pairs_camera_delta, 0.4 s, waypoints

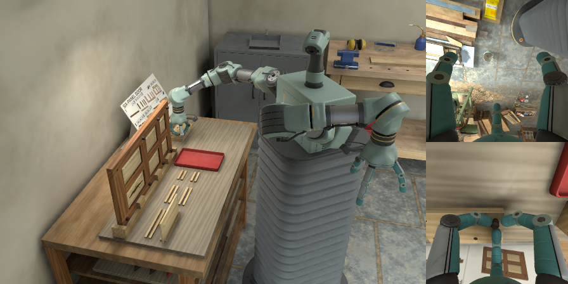R -174 -32 2204, 3 85 53, -71 39 -59, 18, tips 0 -18 132, 15 8 132, -15 8 132. L 445 122 1152, 3 85 53, -35 -49 80, 142, tips 0 82 147, 71 -41 147, -71 -41 147. Base. Camera 2012, -3 -85 -53

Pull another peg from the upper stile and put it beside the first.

R: position x=+0 y=+0 z=+0 rotation rx=+0.3 ry=+0.0 rz=+0.1 grip=+9 thumb thumb_x=+0 thumb_y=-4 thumb_z=+0 index index_x=+4 index_y=+3 index_z=+0 middle middle_x=-5 middle_y=+3 middle_z=+0 | L: position x=+0 y=+0 z=+0 rotation rx=+0.0 ry=+0.0 rz=+0.1 | base forward=+0 left=+0 turn_left=+0.1
